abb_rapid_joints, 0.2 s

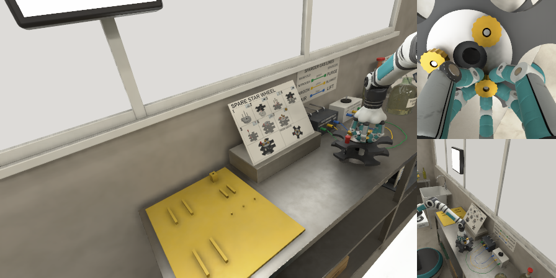R joints 52 46 77 0 57 168, 454 -509 949, 0 0 -100, -76 65 0, 22, tips 0 -20 146, 18 -6 145, 11 15 145, -12 15 145, -18 -7 145. Torso joints 701. Base. Camera 105 424 1489, 78 -39 -48, -52 -84 -16
MoveAbsJ [52.2,45.7,76.8,-0.2,57.4,168.0], vmax, fine, tool0;
g_MoveTo 22.3;
Set_thumb [0.0,-19.6,145.6];
Set_index [18.3,-5.7,144.8];
Set_middle [11.1,15.2,145.2];
Set_ring [-11.6,15.1,145.3];
Set_little [-18.4,-6.6,145.3];
Set_torso [701.0];
Set_base [0.0,0.0,0.0];

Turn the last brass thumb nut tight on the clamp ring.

MoveAbsJ [52.3,45.8,76.5,-0.2,57.8,163.5], vmax, fine, tool0;
g_MoveTo 22.9;
Set_thumb [0.0,-20.2,145.4];
Set_index [19.0,-5.7,144.6];
Set_middle [12.1,14.9,145.0];
Set_ring [-11.1,16.1,145.1];
Set_little [-19.4,-6.6,145.3];
Set_base [-0.1,-0.1,0.0];
